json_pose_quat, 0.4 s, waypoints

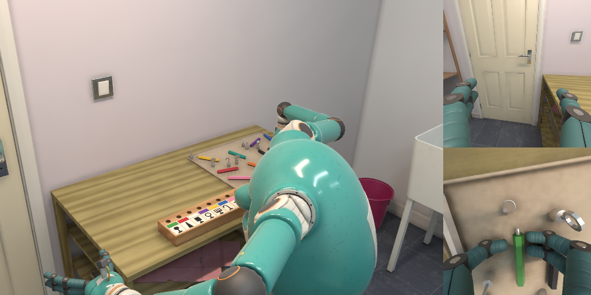R 57 -751 3, 0 -1 -100, 74 67 0, 26, tips 0 -22 129, 12 21 130, -12 21 130. L 536 332 205, 83 -55 -5, -55 -83 -6, 126, tips 0 75 145, 12 -74 147, -12 -74 147. Base. Camera 79 1145 977, 12 -89 -45, -99 -15 3
{"right": {"position": [0.057, -0.751, 0.003], "rotation": [0.002, 0.403, 0.915, -0.002], "gripper": 0.026, "thumb": [0.000, -0.022, 0.129], "index": [0.012, 0.021, 0.130], "middle": [-0.012, 0.021, 0.130]}, "left": {"position": [0.536, 0.332, 0.205], "rotation": [0.177, 0.686, -0.230, 0.667], "gripper": 0.126, "thumb": [0.000, 0.075, 0.145], "index": [0.012, -0.074, 0.147], "middle": [-0.012, -0.074, 0.147]}, "base": [0.000, 0.000, 0.000]}

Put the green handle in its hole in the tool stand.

{"right": {"rotation": [0.002, 0.406, 0.914, -0.003], "gripper": 0.020, "thumb": [0.000, -0.018, 0.129], "index": [0.012, 0.017, 0.130], "middle": [-0.012, 0.017, 0.131]}, "left": {"rotation": [0.179, 0.689, -0.229, 0.664]}, "base": [0.000, 0.000, -0.001]}
